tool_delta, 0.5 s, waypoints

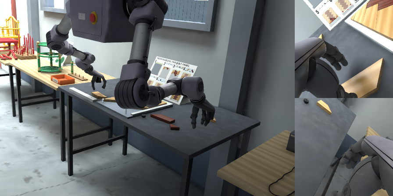R 268 468 1132, 0 100 0, 73 0 68, 56, tips 15 11 124, 24 82 125, 5 82 125, -11 40 66, -27 38 59. L -305 544 1864, 6 100 4, -81 7 -58, 57, tips 15 -11 124, 24 -83 126, 5 -83 125, -11 -40 66, -27 -38 59. Base. Camera 613, 2 30 95, 100 -7 0

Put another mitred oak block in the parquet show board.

R499500500500500500501t500500500i500500500m500499500r500500500l500500500 L501504544500500499499t500499500i500501500m500501500l500500500 B500500500
